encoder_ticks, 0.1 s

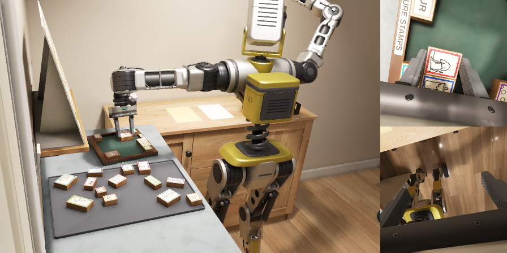R joints -24 140 54 85 -45 107 -144, 386 -254 451, 0 0 -100, 0 -100 0, 110. L joints 92 91 -114 101 -87 90 -162, 253 478 40, -37 -5 -93, -15 99 0, 51. Torso joints 453. Base. Camera -1162 771 756, 84 -35 -42, -35 -93 7
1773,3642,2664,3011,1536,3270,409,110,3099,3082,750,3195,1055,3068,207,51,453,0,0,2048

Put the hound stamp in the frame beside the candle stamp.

1773,3642,2664,3011,1536,3270,409,110,3099,3082,750,3195,1055,3068,207,66,453,0,0,2048
